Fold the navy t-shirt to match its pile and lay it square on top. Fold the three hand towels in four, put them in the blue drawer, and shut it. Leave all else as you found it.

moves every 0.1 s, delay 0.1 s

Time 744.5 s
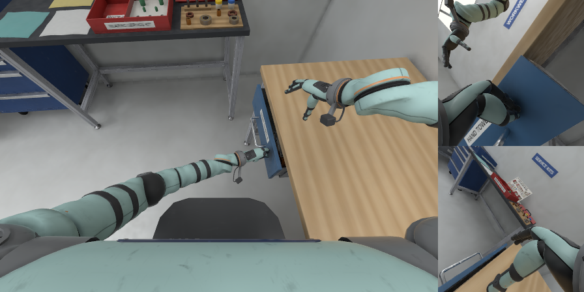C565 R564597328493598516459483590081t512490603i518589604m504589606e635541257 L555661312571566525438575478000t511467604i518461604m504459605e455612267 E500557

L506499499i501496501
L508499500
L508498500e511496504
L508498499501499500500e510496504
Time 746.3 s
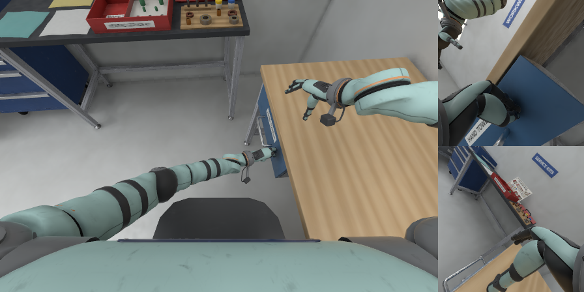C565 R564597328493599516459483590081t512490603i518589604m504589606e635541257 L564661312571565526439576478000t510467603i518462604m504460604e465609269 E500557

hold
hold
L504499499
L505499499
L505498499
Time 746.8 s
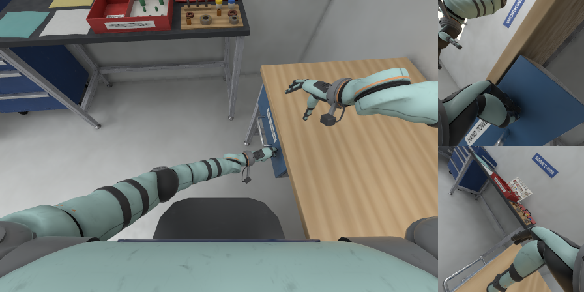C565 R564596328493598516459483590081t512490603i518589604m504589606e635541257 L564661312571565526439576477000t510468603i518463604m504461604e466608269 E500557

Li502493502
Li502493502
Lt500496499
L503499499t500497499i503492502m500496502
L498498498t499508502i504483505m499486505e496500503
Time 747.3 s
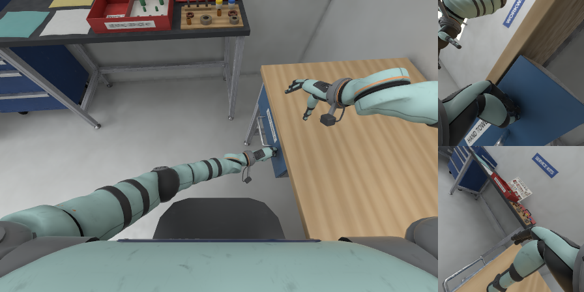C565 R564596328493599516459483590081t512490603i518589604m504589606e635541257 L564661313571565526439576477000t510469604i518464603m504462603e467608269 E500557

L490498498500500501500t499530503i505462505m499468506e483503504
L479496497t499541499i502452501m499454502e470506503
L471494497499499501500t502536496i500452497m500462499
L468493497498498502500i497461491m501477496
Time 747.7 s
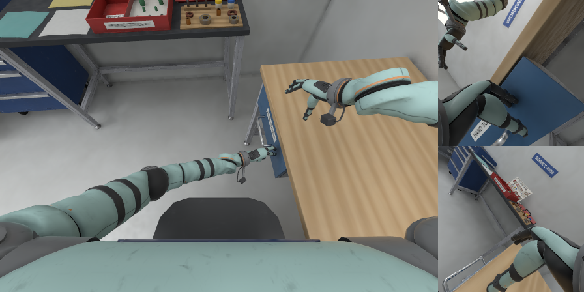C565 R564597327493598516459483590081t512490603i518589604m504589606e634540257 L557660312570567526438575477058t509499606i521432609m503426609e458610270 E500557

L467492497498496503500t502508498i497481494m501489497
L469489498498494504500i498496498m500496498
L470486500497492505500t501500500i500502501
L471483501497492506500
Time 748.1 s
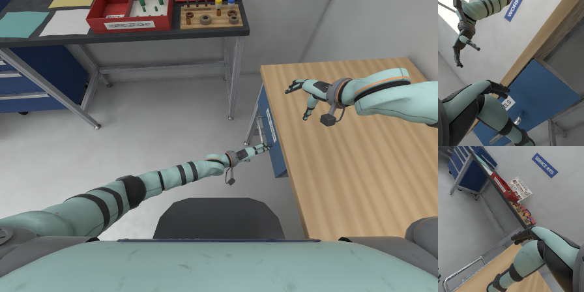C565 R564597328493598516459483590081t512490603i518589604m504589606e635541257 L544657311564572529435570469081t511512603i518407603m503410605e441614265 E500557

L472482502497492506500i500502501
L473481503497492506500
L473480503497492505500
L473480502497491505500t501499500i499501500
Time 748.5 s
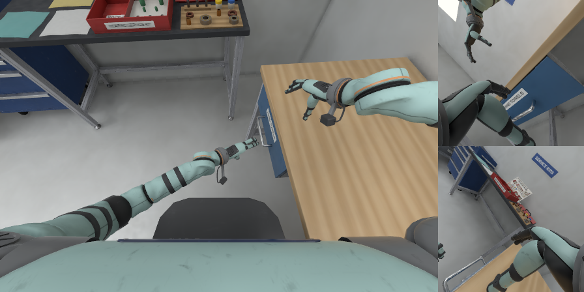C565 R564597328493598516459483590081t512490603i518589604m504589606e635541257 L531649313553579532433561458081t512511603i518410604m503411605e432619252 E500557

L474480502496490506500
L474479502495490506500
L475479503495489505500
L476478503495489505500e507503485
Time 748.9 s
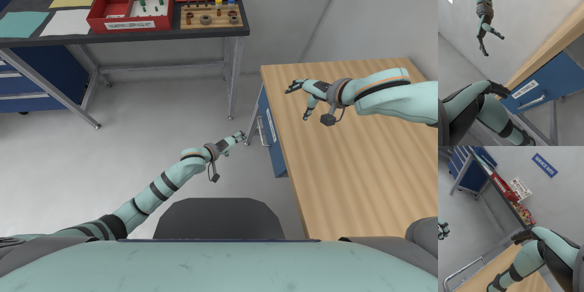C565 R564597328493598516459483590081t512490603i518589604m504589606e635541257 L519641314541585533435552445081t513510603i518411604m503410605e431621240 E500557

L476477503495489506500e502501494
L477476503495489506500e501500501
L479476504495489505500e500499506
L484480503496491504500e498499510
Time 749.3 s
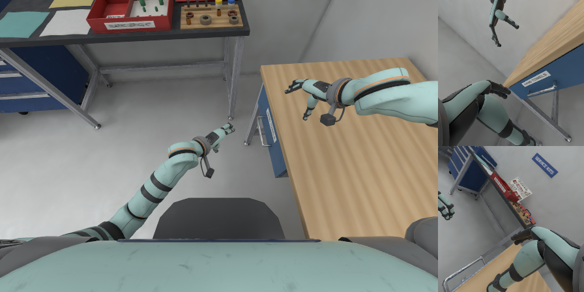C565 R564597328493598516459483590081t512490603i518589604m504589606e635541257 L508631316528591532442542430081t513510603i518411604m503410605e432622236 E500557

L490485501498494503500e500499508
L495491501499497502500
hold
hold
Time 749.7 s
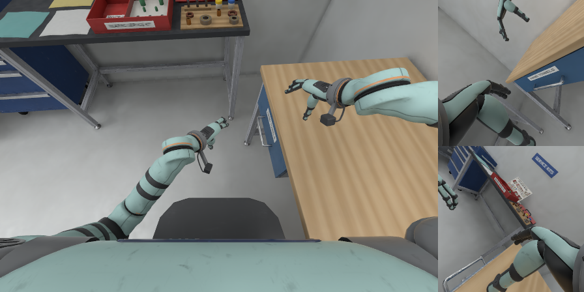C565 R564597328493598516459483590081t512490603i518589604m504589606e635541257 L504626317522593530446537425081t513510603i518411604m503410605e432622239 E500557

hold
hold
hold
hold
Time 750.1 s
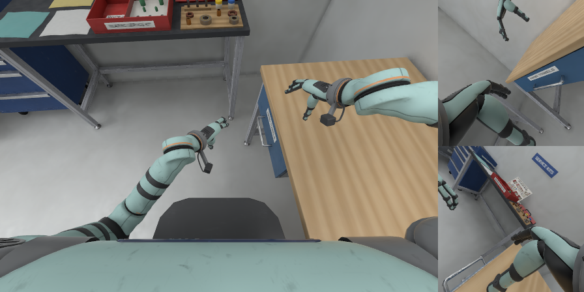C565 R564597328493598516459483590081t512490603i518589604m504589606e635541257 L504627317522593530446537425081t513510603i518411604m503410605e432622239 E500557

hold
hold
hold
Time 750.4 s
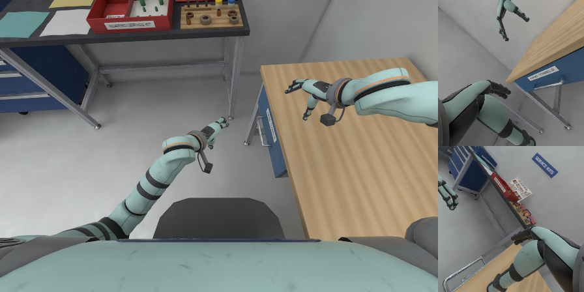C565 R564597328493598516459483590081t512490603i518589604m504589606e635541257 L504627317522593530446537425081t513510603i518411604m503410605e432622239 E500557

hold
hold
hold
hold
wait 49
done
